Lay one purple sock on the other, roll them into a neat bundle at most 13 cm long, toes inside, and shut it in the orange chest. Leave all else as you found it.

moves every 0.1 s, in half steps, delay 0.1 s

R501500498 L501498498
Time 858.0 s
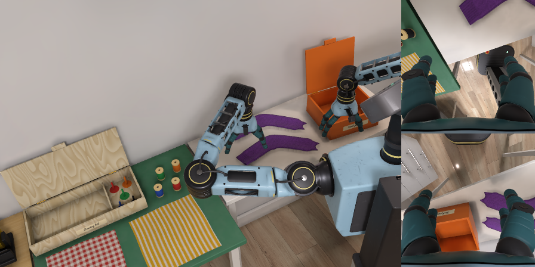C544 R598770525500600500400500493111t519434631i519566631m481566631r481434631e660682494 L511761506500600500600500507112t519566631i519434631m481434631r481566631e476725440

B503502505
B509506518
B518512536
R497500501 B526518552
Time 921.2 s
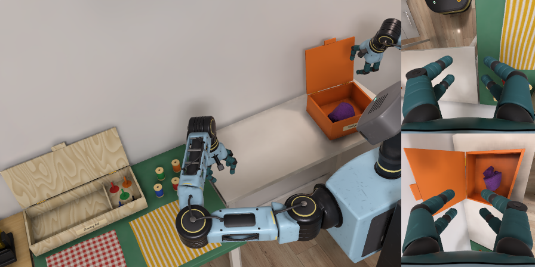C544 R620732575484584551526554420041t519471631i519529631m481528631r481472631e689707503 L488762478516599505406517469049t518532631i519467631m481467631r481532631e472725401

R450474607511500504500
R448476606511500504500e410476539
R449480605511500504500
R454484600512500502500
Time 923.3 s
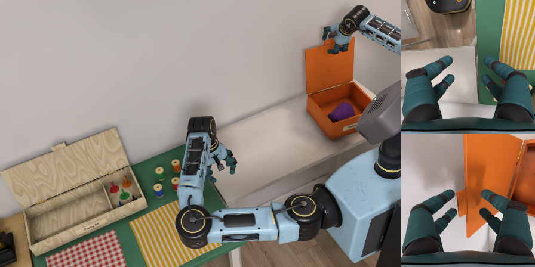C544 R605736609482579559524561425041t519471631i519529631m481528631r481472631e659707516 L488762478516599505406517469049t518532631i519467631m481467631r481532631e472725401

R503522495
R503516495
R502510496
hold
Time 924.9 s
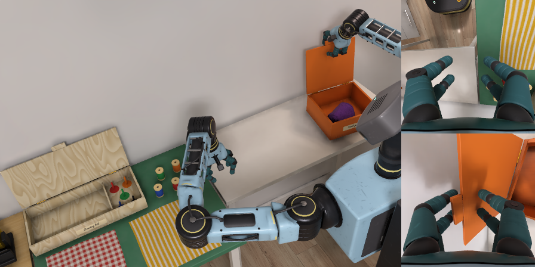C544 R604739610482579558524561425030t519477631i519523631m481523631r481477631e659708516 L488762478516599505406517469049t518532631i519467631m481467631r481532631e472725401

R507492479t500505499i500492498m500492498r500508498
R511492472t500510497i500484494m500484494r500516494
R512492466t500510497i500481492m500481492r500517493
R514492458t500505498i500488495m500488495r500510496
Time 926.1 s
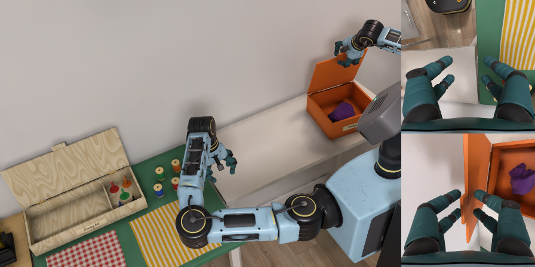C544 R612739587482579559524562425022t519481631i519519631m481519631r481481631e683708507 L488762478516599505406517469049t518532631i519467631m481467631r481532631e472725401

hold
hold
hold
R504500493t500497500i500502500m500503500r500498500
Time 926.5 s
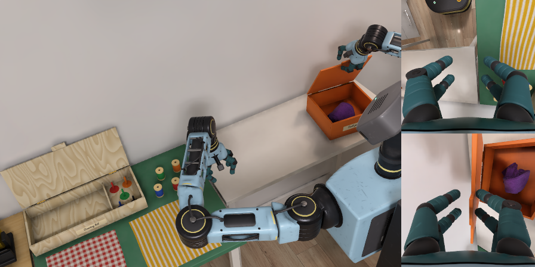C544 R613740584482579559524561425024t519480631i519520631m481520631r481480631e684708507 L488762478516599505406517469049t518532631i519467631m481467631r481532631e472725401

R505498487t500487500i500513500m500513500r500487500
R507498479
R509494471
R511484463
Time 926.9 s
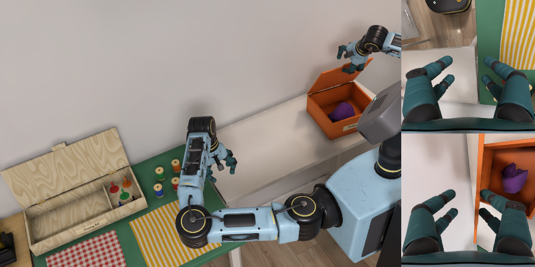C544 R613740582482579559524561425045t519469631i519531631m481531631r481469631e686709506 L488762478516599505406517469049t518532631i519467631m481467631r481532631e472725401

R513470459498500499500
R512444466487500495500
R510422474474500493500
R506404481463500489500
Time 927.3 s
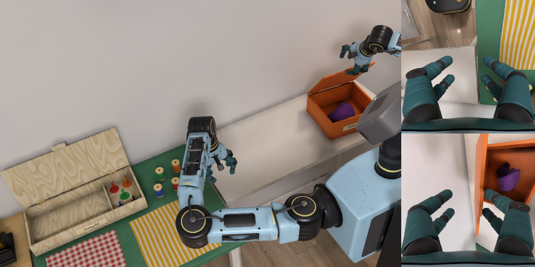C544 R615736577482580558525560424049t519467631i519533631m481533631r481467631e688708504 L488762478516599505406517469049t518532631i519467631m481467631r481532631e472725401

R502398483458500488500
R501408485463500489500
R501428487471500491500
R502456492481500494500
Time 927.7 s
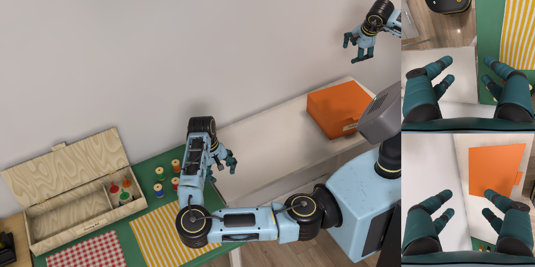C544 R616720574488592538528540413050t519467631i519533631m481533631r481467631e676698507 L488762479516599505406517469049t518532631i519467631m481467631r481532631e472725401

R503478495
hold
hold
hold
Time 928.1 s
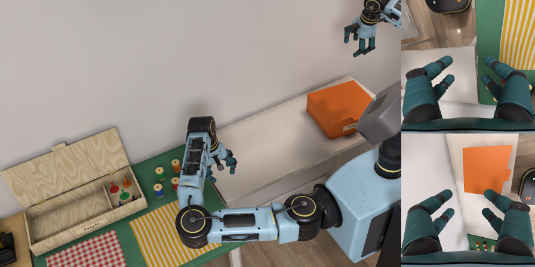C544 R616716573490594532529534410050t519467631i519533631m481533631r481467631e673697508 L488762478516599505406517469049t518532631i519467631m481467631r481532631e472725401

hold
hold
hold
hold
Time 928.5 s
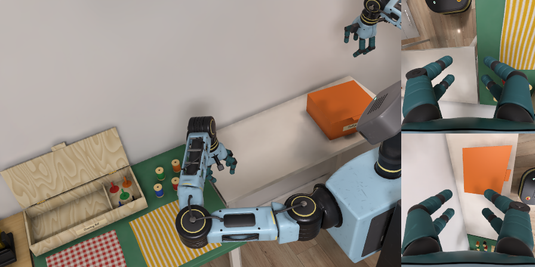C544 R616716573490594532528534410050t519467631i519533631m481533631r481467631e673697508 L488762478516599505406517469049t518532631i519467631m481467631r481532631e472725401

hold
hold
hold
hold
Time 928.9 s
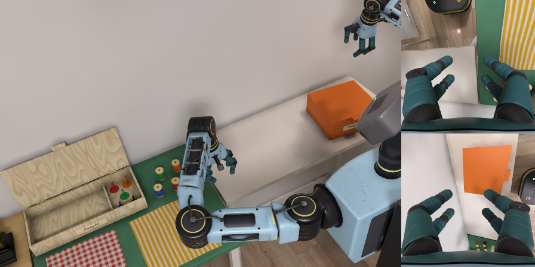C544 R616716573490594532528534410050t519467631i519533631m481533631r481467631e673697508 L488762478516599505406517469049t518532631i519467631m481467631r481532631e472725401

done
